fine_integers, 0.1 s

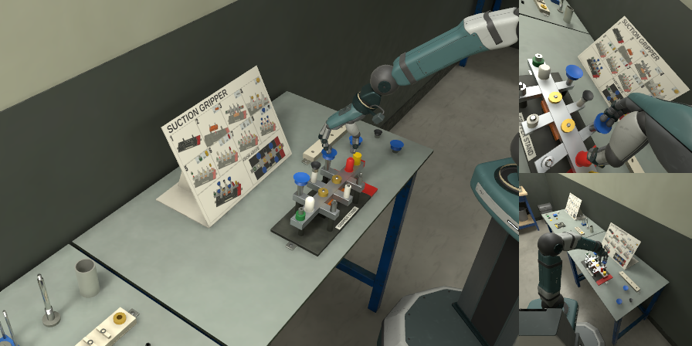R 468 -258 978, -12 9 -99, 82 -56 -15, 50, tips 15 14 124, 24 79 125, 6 80 125. Base. Camera 1161 869 1906, -29 -73 -62, -94 34 5
46808,-25765,97843,-26597,-14045,1012,5014,1460,1408,12430,2369,7867,12549,587,7976,12523,0,0,0

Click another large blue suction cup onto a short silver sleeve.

46743,-25755,96693,-26570,-14026,1034,5035,1460,1419,12431,2371,7894,12559,583,7982,12532,8,0,0
